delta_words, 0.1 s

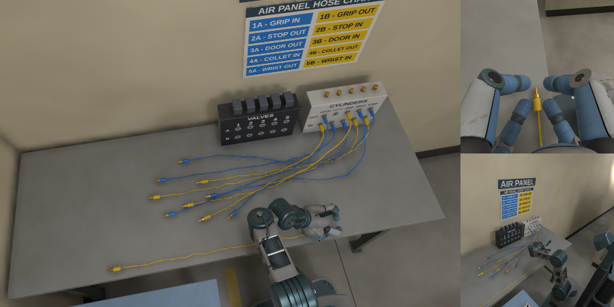R 347 1154 320, 73 68 7, -42 52 -74, 32, tips 0 -26 157, 25 0 157, 0 25 157, -26 0 158. Base. Camera 1226, 0 89 45, 100 -1 0

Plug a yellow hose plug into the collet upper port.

R down 13 near 1 tipaway 0 open 1t500500500i500500500m500500500r500500499 B500500500
